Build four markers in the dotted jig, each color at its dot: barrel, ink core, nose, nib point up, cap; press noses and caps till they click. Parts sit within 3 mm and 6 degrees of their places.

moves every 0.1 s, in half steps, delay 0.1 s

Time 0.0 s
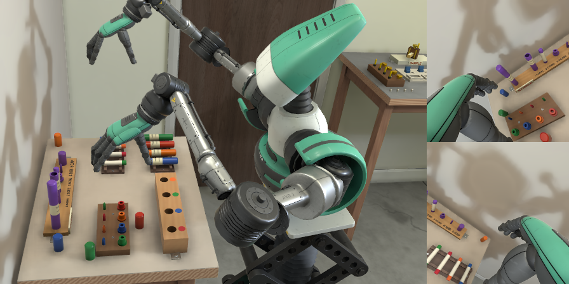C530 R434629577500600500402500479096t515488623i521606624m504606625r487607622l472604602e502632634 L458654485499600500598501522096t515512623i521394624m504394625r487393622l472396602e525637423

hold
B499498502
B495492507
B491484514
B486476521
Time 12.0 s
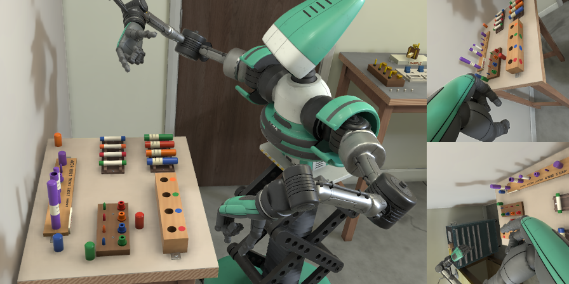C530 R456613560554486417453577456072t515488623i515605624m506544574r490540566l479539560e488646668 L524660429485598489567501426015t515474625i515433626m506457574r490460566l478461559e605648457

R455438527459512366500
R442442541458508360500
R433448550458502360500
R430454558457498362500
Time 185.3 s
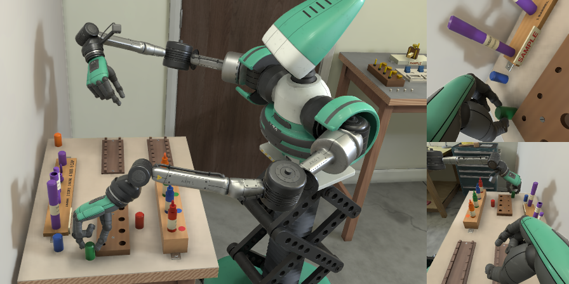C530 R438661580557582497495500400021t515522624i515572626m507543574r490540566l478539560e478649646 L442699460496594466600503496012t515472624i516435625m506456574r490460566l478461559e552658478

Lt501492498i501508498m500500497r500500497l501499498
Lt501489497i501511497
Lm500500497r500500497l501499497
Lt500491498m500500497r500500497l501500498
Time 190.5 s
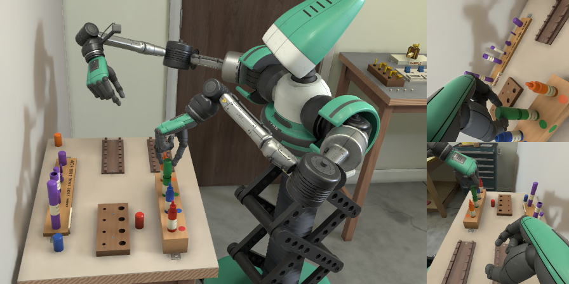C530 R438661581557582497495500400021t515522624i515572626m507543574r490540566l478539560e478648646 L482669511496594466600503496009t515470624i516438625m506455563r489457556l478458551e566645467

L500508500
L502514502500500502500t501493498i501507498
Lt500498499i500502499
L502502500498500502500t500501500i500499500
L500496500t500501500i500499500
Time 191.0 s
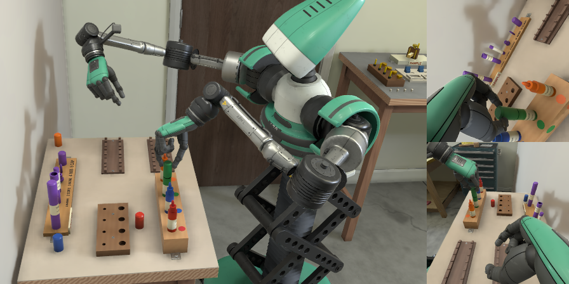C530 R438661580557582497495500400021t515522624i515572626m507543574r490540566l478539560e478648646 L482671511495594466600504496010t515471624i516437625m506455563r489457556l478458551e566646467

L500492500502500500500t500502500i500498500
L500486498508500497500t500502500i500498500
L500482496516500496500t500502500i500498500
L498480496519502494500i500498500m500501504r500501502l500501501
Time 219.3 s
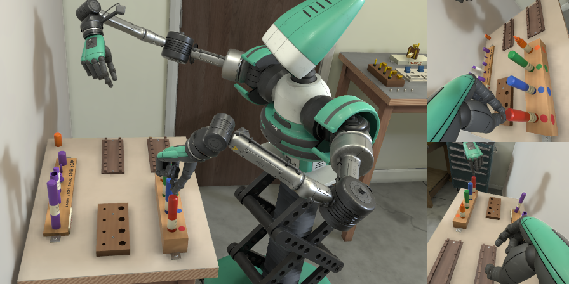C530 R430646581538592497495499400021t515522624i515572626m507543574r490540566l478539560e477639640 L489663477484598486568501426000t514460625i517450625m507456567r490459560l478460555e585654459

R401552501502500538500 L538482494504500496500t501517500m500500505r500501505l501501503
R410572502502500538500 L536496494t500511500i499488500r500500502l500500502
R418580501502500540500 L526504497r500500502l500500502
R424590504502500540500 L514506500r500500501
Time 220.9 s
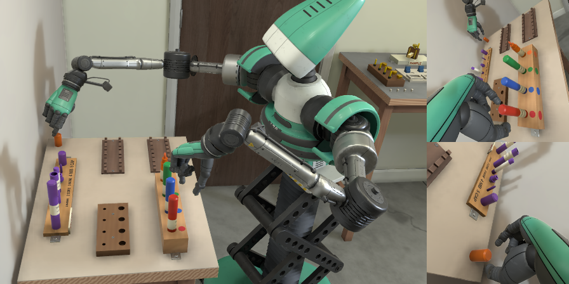C530 R388694582464593500495498400021t515522624i515572626m507543574r490540566l478539560e477656644 L498660476486598488568500426021t515479625i515429626m507456574r490460566l479461560e591653458

R500528500t500502500i500496500
R500530500i500496499
R500520500t501507499i501492498m500500498r500500498l500500498
R500510500t500499500i500499500m499500500r501500500l501500500
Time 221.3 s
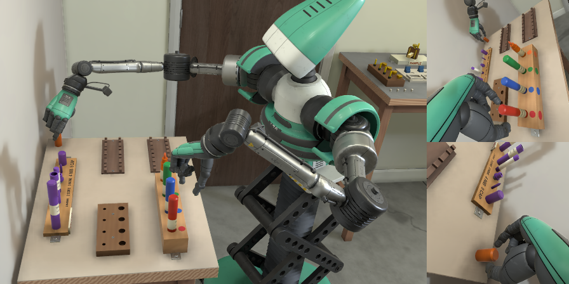C530 R388698582464593500495498400018t515524624i515568625m507543574r490540566l478539560e477658644 L498660476486598488568500426021t515479625i515429626m507456574r490460566l479461560e591653458

Rt500503500i500497500r500500499
Rt499499501i499502501r500500501
Rt500503500i500498500
Rt500501500
Rt500505500i500495500
hold
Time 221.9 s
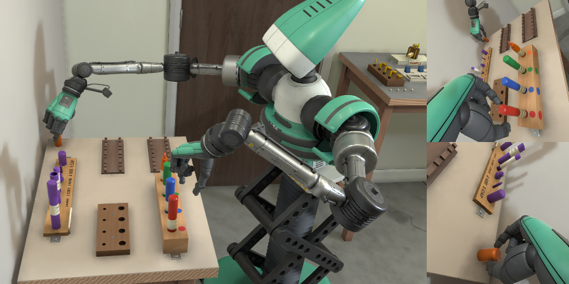C530 R388699582464593500495498400013t515527624i516566625m506543574r490540566l479539560e478659644 L498660476486598488568500426021t515479625i515429626m507456574r490460566l479461560e591653458

Rt500504500i500496500
Rt500502499i500497499
Rt500506498i501493498m500500499r500500498l500500498
Rt501511497i502489497m500500497r500500497
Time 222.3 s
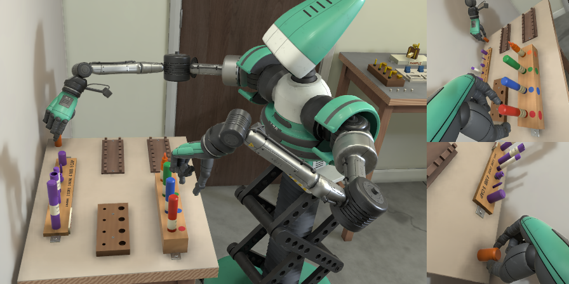C530 R388699582464593500495498400010t515529625i515564626m506543574r490540566l479539560e478658644 L498660476486598488568500426021t515479625i515429626m507456574r490460566l479461560e591653458

Rl500500497
R502496500t501512497i501489497m500500497r500500497
R502490500m500500497r500500497l501501497
R500478500m500500497
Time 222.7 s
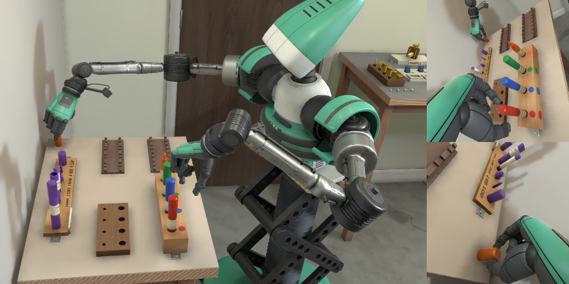C530 R388699581464593500495498400008t515530624i516563625m506543571r490540563l479539557e478658644 L498660476486598488568500426021t515479625i515429626m507456574r490460566l479461560e591653458

R500468500m500500497r500500497l501501498
R506456497m500500497l500500498
R513446493m500500497r500501497l500500498e499474510
R530436483
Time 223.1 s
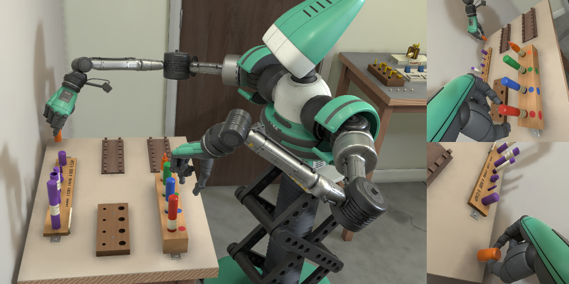C530 R389692581464593500495498400008t515530624i515563625m506544567r490540559l479540554e477655645 L498660476487598488568500426021t515479625i515429626m507456574r490460566l479461560e591653458

R547434473m500500497l500501498
R564436463
R576442455m500501498r499501499
R583448451500500498500
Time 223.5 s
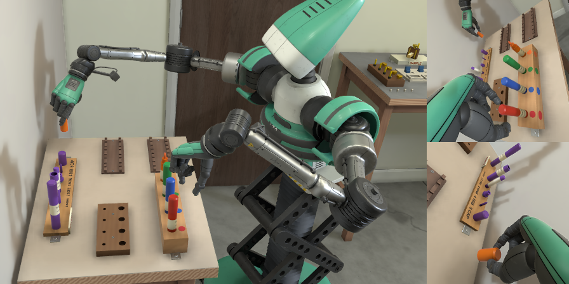C530 R397681576464593500495498400008t515530624i515563625m506544564r490541557l479541552e478652649 L498660476486598488568500426021t515479625i515429626m507456574r490460566l479461560e590653458

R587454448
R589462446r500501499l500501499e506482513
R591466446
R591470446
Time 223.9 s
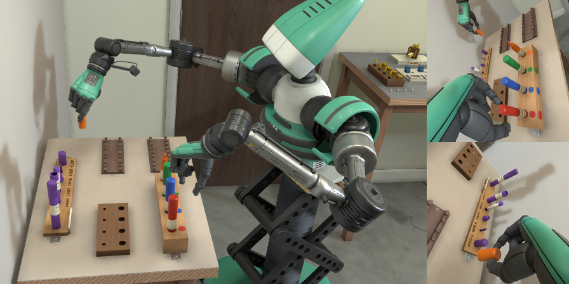C530 R417670565464593500494498400009t515530624i515563625m506545563r490542556l478542551e480648654 L498660476487598488568500426021t515479625i515429626m507456574r490460566l479461560e590653458

R593472446
R592474444
R592476444
R592480444e494482479
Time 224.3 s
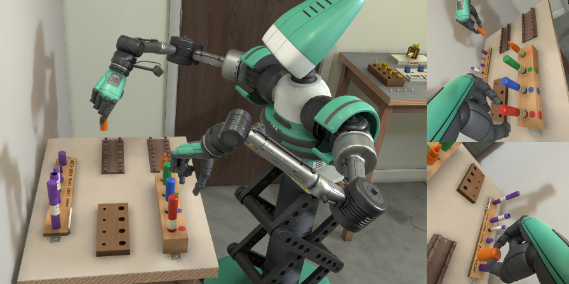C530 R436665554464593500494497400009t515530624i515563625m506545563r490542556l478542551e479646652 L498660476487598488568500426021t515479625i515429626m507456574r490460566l479461560e590653458

R592482444e493480477
R593484446e493478471
R595488445
R594490443
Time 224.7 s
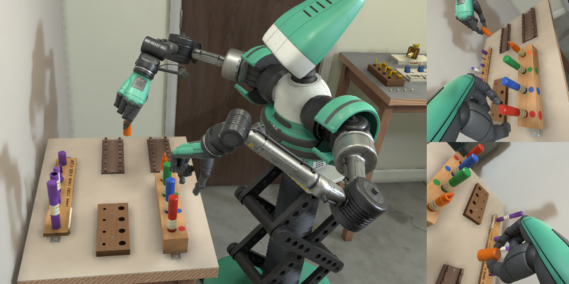C530 R452662544464593499494497400009t515530624i515563625m506545563r490542556l478542551e478642647 L498660476487598488568500426021t515479625i515429626m507456574r490460566l479461560e591653458

R592492444
R583496449
R570500458
R553506470
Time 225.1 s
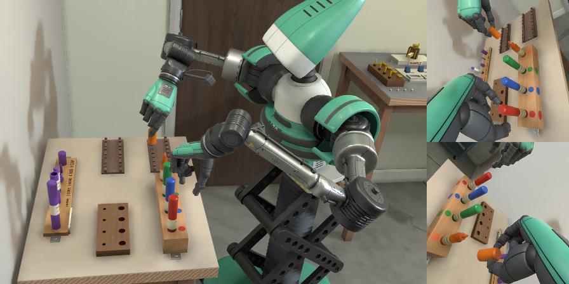C530 R471660533464593500494497400009t515530624i515563625m506545563r490542556l478542551e477639637 L498660475487598488568500426021t515479625i515429626m507456574r490460566l479461560e591653458

R536510480
R519510490
R506506497t500511497r500501500
hold
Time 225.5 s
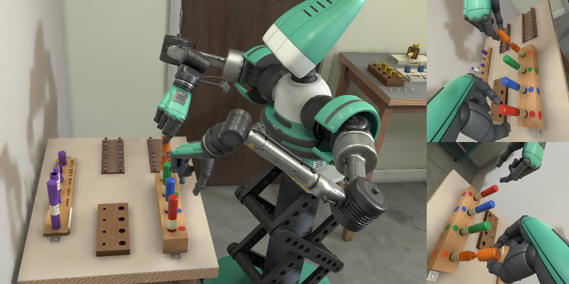C530 R479662528465594500494497400009t515530624i515563625m506545563r490542556l478542551e476639632 L498660476486598488568500426021t515479625i515429626m507456574r490460566l479461560e591653458

hold
R500500500
hold
R500502500
R498512500
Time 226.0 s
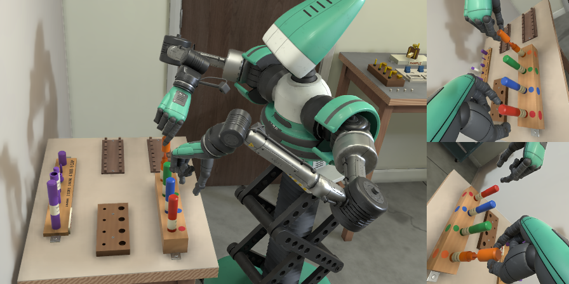C530 R479662528465594499495497400009t515530624i515563625m506545563r490543556l478542551e476639632 L498660476486598488568500426021t515479625i515429626m507456574r490460566l479461560e591653458

R498524500e499506508
R498528500e499506508
R500522500
R500514500
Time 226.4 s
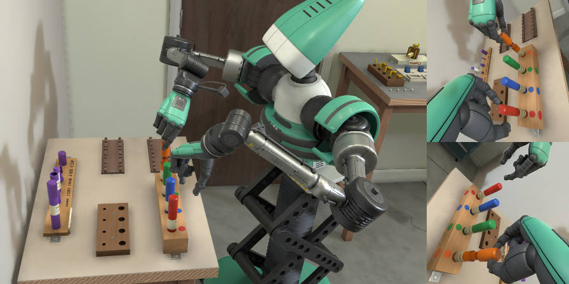C530 R479667528465594499495497400009t515530624i515563625m506545563r490543556l478542551e476640633 L498661476487598488568500426021t515479625i515429626m507456574r490460566l479461560e590653458

R500510502
R500510502
R500510500
R500506500
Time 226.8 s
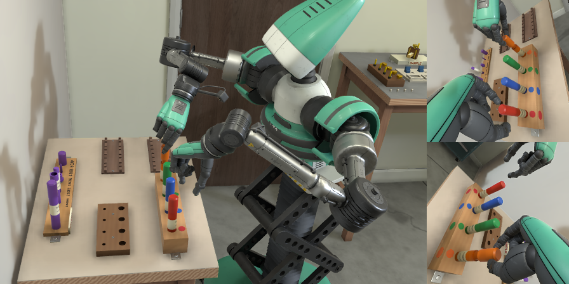C530 R479669528465594499495497400009t515530624i515563625m506545563r490543556l478542551e476641633 L498660476486598488568500426021t515479625i515429626m507456574r490460566l479461560e590653458

hold
hold
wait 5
R500506502498500500500
R500512502496500498500t500508498i501491497
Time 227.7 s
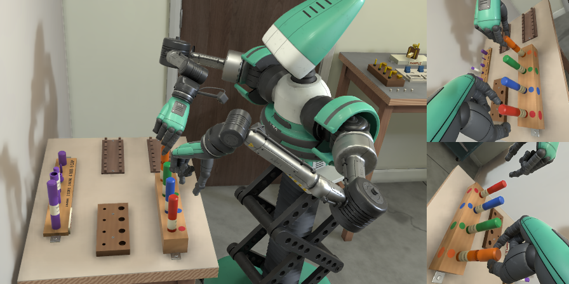C530 R479670528465594499495497400009t515530624i515563625m506545563r490543556l478542551e476641633 L498660476486598488568500426021t515479625i515429626m507456574r490460566l479461560e590653458

R500510502t500503499i500497499
Rt500499500i500501500
R500496500t500499500i500501500
R500492500502500498500t500498500i500502500
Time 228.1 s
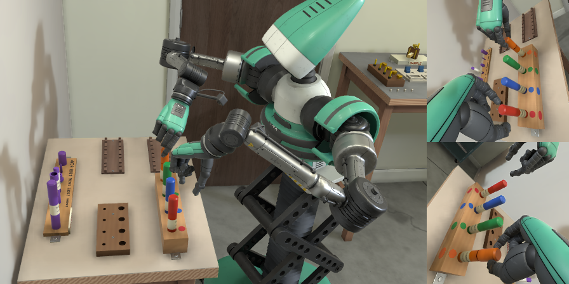C530 R479672528465594498495495400010t515529624i515564625m506545563r490543556l478542551e476643634 L498660476486598488568500426021t515479625i515429626m507456574r490460566l479461560e590653458

R498480498504500485500t500498500i500502500
R498470498505500473500t500496500i500503500
R498474498504500477500t500498500i500503500m500499503r500499502l500499502
Rm500499505r500497504l500499503
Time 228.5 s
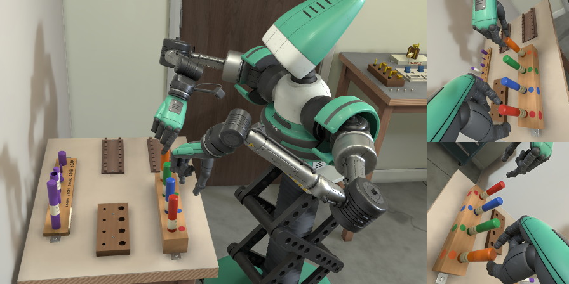C530 R479668528477597500494499400015t515526624i515567625m506545563r490543556l478542551e476642632 L498660476486598488568500426021t515479625i515429626m507456574r490460566l479461560e590653458

R500498500m500499509r500498506l501498506
Rt501503500i500497500m500500509r500499508l501498507
Rt500505500i500495500l501498506
Ri500495500
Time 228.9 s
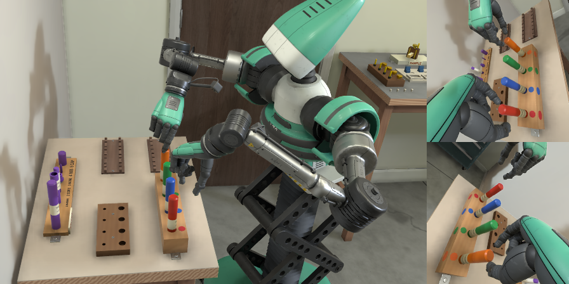C530 R479667528478598501494499400015t515526624i515568626m506543571r490540562l479540556e476642632 L498660476486598488568500426021t515479625i515429626m507456574r490460566l479461560e590653458

Rt500504500i500494500r500500501
Rt500504500i500494500
Ri500494500
Rt500504500i501494500
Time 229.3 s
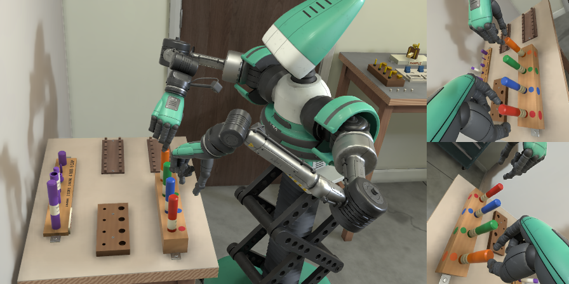C530 R479667528478598501494499400005t515532624i515560626m506544574r490540566l479539560e476642632 L498660476486598488568500426021t515479625i515429626m507456574r490460566l479461560e590653458

Rt500504500i501494500
Rt500504500i501494500
Rt500504500i501495499
R500502500t500504500
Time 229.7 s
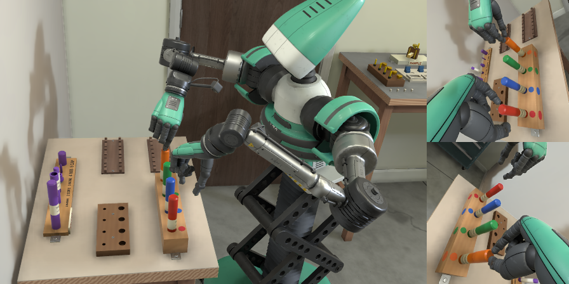C530 R479667528478598501494499400000t515536624i516554626m506544574r490540566l479539560e476642632 L498660476486598488568500426021t515479625i515429626m507456574r490460566l479461560e590653458

R500510500t500504500
R500518500t500505500i500499500
R500528502t500503500i500500501
R500536502t500505498i500496499m500500498r500500499l500501499
